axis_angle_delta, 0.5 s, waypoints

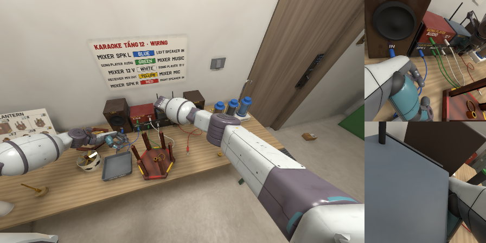R 812 41 41, 4 8 -100, 22 -97 -7, 0, tips 20 43 132, 28 70 135, 9 56 78. L 570 367 78, -27 -80 -54, -93 9 35, 15, tips 24 -33 133, 26 -83 135, 9 -54 93. Base. Head 0 45. Camera 116 -1 744, 71 0 -70, 0 -100 0

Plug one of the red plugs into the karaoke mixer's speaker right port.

right position: 0.8 0.4 0.0; rotation: -0.20 0.93 -0.31 0.5; thumb: 0.6 1.4 -0.7; index: 0.3 -1.4 -0.8; middle: 0.0 0.0 0.0
left position: 0.2 0.0 -0.1; rotation: -0.05 -0.89 0.45 0.3; gripper: 1.5; thumb: 0.0 0.1 0.0; index: 0.1 0.0 0.0; middle: 0.0 0.0 0.0
base: 0.0 0.0 0.0
head: -0.1 0.0
